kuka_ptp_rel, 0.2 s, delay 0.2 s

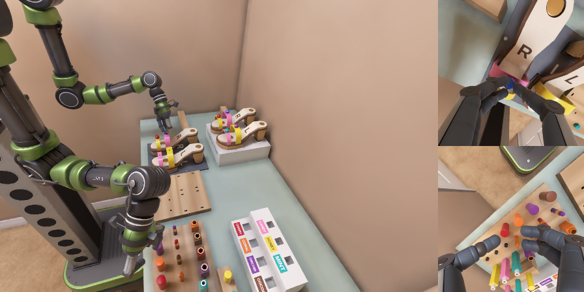R joints 37 -7 115 -41 -103 -103, 302 -473 948, 0 1 -100, 58 81 0, 28, tips 0 -24 129, 12 22 130, -12 22 131. L joints -7 -11 117 34 -84 123, 410 119 933, 0 0 -100, 39 -92 0, 6, tips 0 12 145, 12 -11 147, -12 -11 147. Torso joints 735. Base. Camera 389 -747 1539, 25 72 -64, 96 -29 5

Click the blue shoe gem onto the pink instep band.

L: PTP_REL {A1 0.11, A2 -0.11, A3 -0.64, A4 0.10, A5 0.56, A6 -0.51}
L: GRIP(6.6)
